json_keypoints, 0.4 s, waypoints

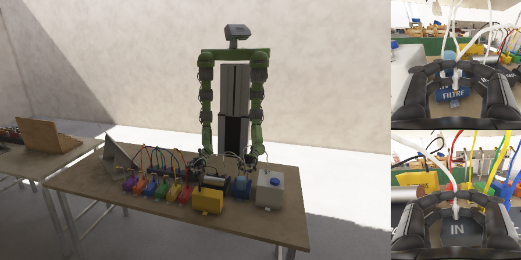R 676 -96 77, 100 -5 -3, -5 -100 -1, 0, tips 18 -8 129, 18 6 130, -18 11 129, -18 -12 129. L 613 203 113, 98 -21 -5, -21 -98 0, 0, tips 19 8 129, 18 -7 131, -18 -12 130, -18 12 130. Base. Camera 1765 344 827, -86 -33 -38, -35 94 -3
{"right": {"points": [555.7, -89.4, 80.4, 676.0, -85.6, 76.8, 675.0, -105.6, 76.6], "thumb": [18.0, -8.2, 129.5], "index": [18.4, 6.4, 130.1], "middle": [-18.4, 11.5, 128.9], "ring": [-18.4, -12.2, 129.0]}, "left": {"points": [495.7, 229.0, 118.6, 610.6, 193.6, 112.7, 614.9, 213.1, 112.7], "thumb": [18.7, 7.6, 129.1], "index": [18.4, -6.9, 131.4], "middle": [-18.4, -11.6, 130.0], "ring": [-18.4, 12.2, 129.8]}, "base": [0.0, 0.0, 0.000]}

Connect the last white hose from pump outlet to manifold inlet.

{"right": {"points": [554.0, -91.1, 69.3, 674.1, -86.2, 62.7, 673.2, -106.3, 62.6], "thumb": [18.2, 9.3, 116.3], "index": [18.4, -20.7, 107.6], "middle": [-18.4, -14.3, 109.7], "ring": [-18.4, 14.3, 110.0]}, "left": {"points": [497.1, 228.9, 118.4, 612.0, 193.4, 112.1, 616.3, 213.0, 112.1], "thumb": [18.8, -9.9, 116.6], "index": [18.4, 20.6, 106.9], "middle": [-18.4, 15.9, 108.3], "ring": [-18.4, -14.4, 109.4]}, "base": [0.1, 0.0, 0.000]}
